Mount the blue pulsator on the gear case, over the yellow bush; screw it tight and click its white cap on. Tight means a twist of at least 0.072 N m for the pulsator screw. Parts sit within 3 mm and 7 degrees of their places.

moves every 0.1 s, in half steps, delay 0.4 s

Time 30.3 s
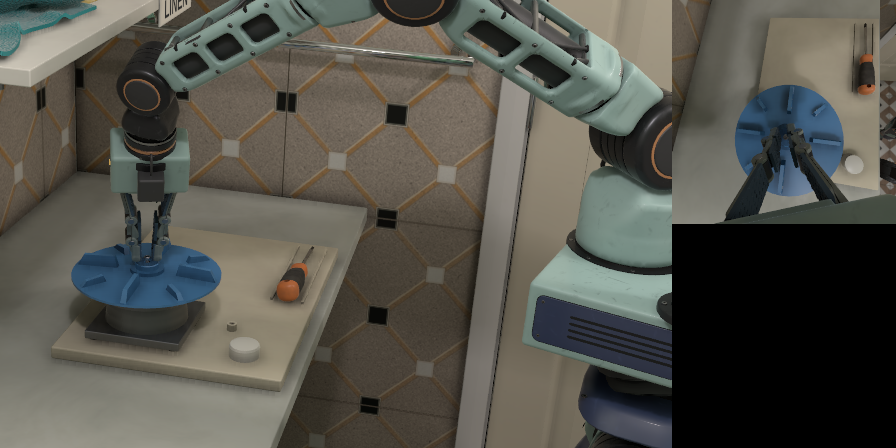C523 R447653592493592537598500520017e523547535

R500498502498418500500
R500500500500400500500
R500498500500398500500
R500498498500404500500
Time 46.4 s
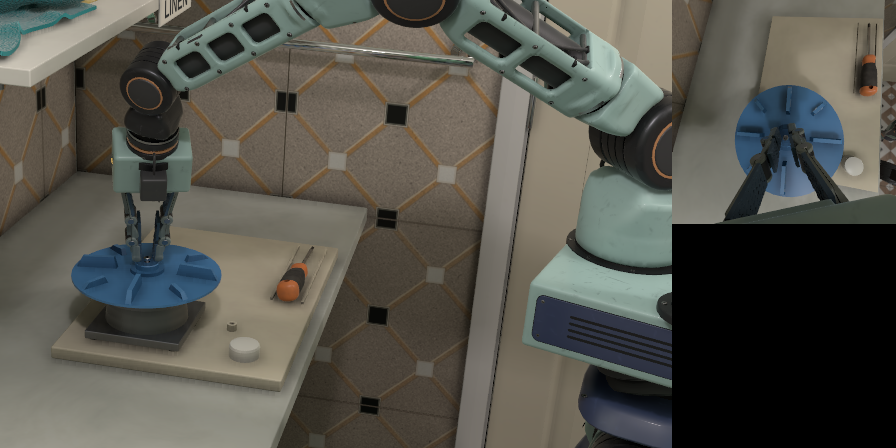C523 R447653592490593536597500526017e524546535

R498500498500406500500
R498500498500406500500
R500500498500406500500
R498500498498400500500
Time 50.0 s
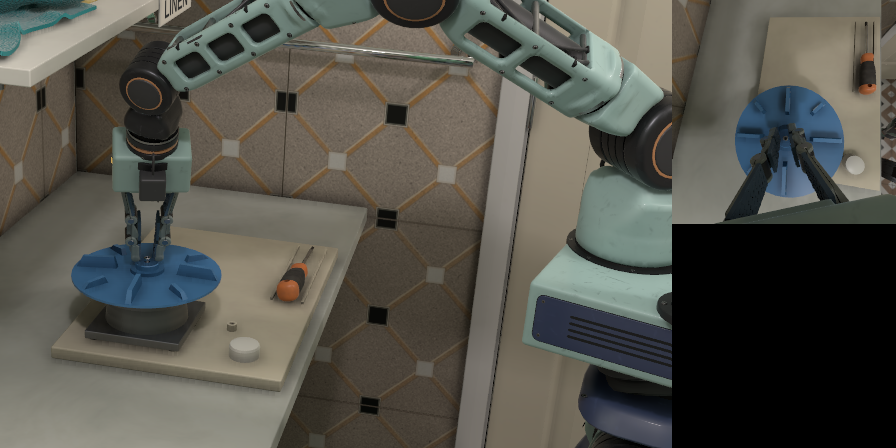C523 R447653592492593537598501519017e524548535

R498502500500400500500
R496502500498404500500
R498500498500406498500
R498500498500408498500
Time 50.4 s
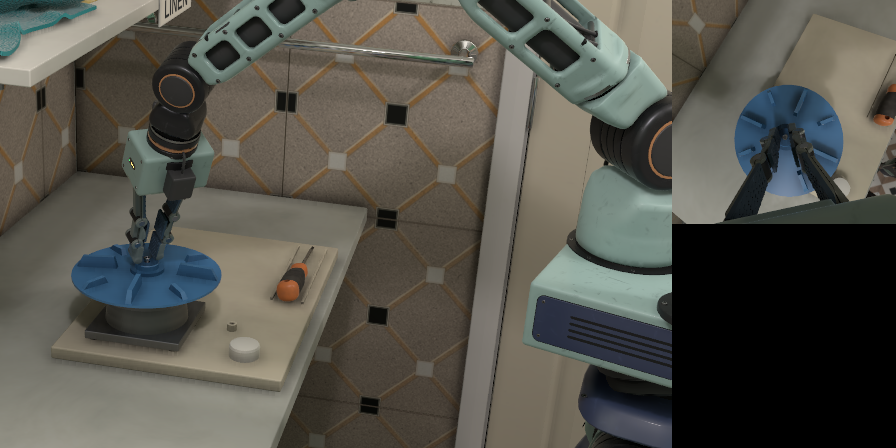C523 R447653592476593530579500562017e529537543

R498500498498402498500e526524635
R500502500498396500500
R498502500498404500500
R500502502498422500483
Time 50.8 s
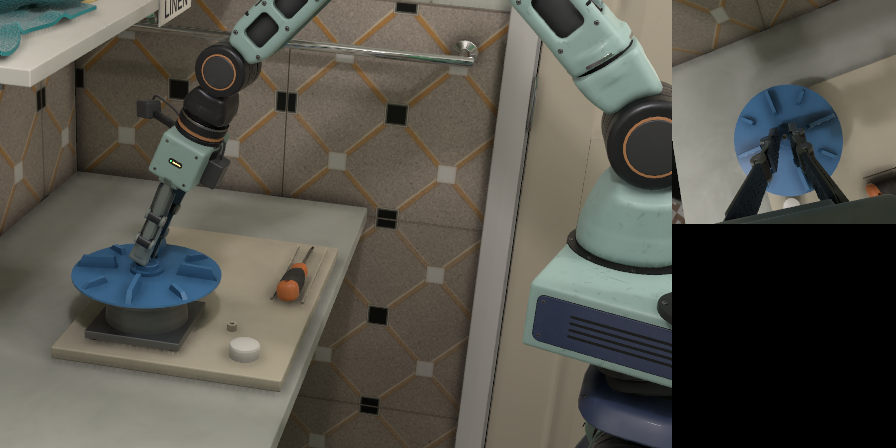C523 R447653592463593507518500598017e536529572

R500502500498450500500
hold
hold
hold
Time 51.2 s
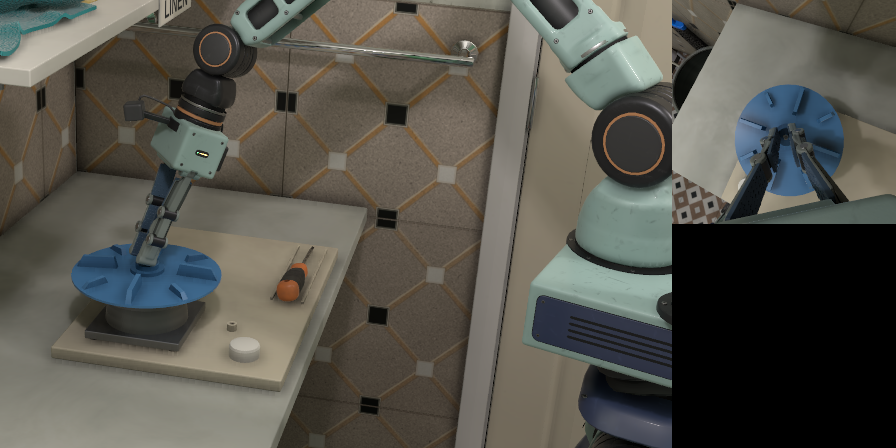C523 R447654592469593481447499585017e540537597

R500502500500518500500
R500502500500544500500
R500502500500572500500
R500502500500594498500
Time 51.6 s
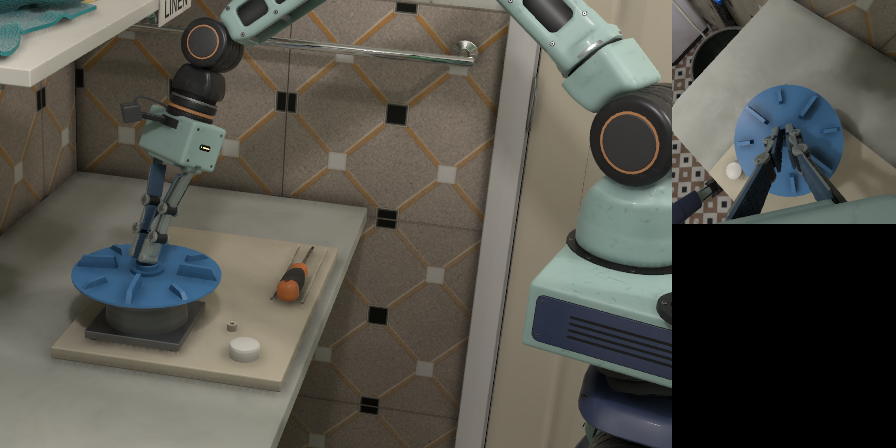C523 R447654592474593474429500571008e539542603

R502502502498602498500
R502504502498598498500
R502504502498594498500
R502504502498592498500
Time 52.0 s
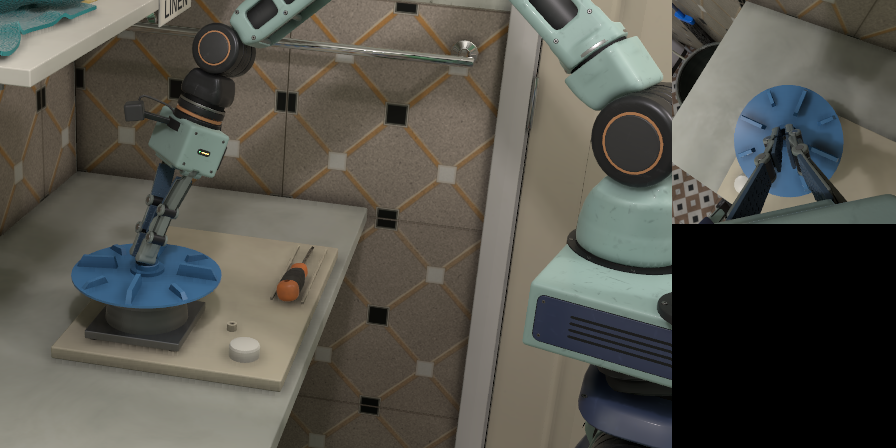C523 R447654592466593484455499589008e540536596

R502504502498592500500
R502504504498598500500
R502502504498604500500
R502502502500592502500
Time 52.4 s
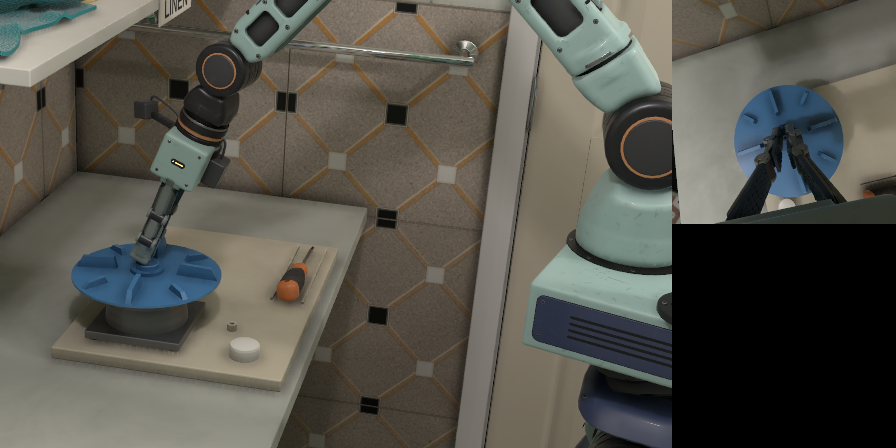C523 R447654592464592511528500596008e535530567

R502502502502572502500
R502502502502542502500
R500502502500516502500
hold
